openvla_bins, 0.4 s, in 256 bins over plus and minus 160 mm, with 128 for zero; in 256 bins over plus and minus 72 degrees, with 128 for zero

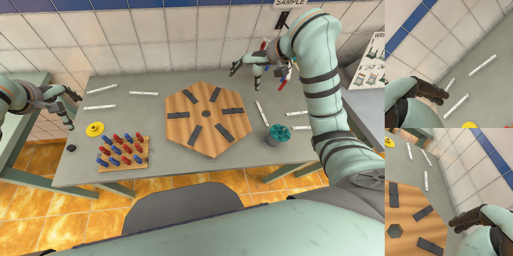R 170 -156 502, -1 51 86, -72 -60 35, 81, tips 13 -10 103, 18 89 104, 3 90 105. L -324 -44 422, -1 51 86, 19 84 -50, 81, tips 13 10 103, 18 -89 104, 3 -90 105. Base. Camera 642, 1 -51 -86

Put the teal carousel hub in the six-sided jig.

127 128 128 128 128 128 255 128 128 128 128 128 128 128 128 128 127 128 129 128 128 128 255 128 128 128 128 128 128 128 128 128 152 183 104
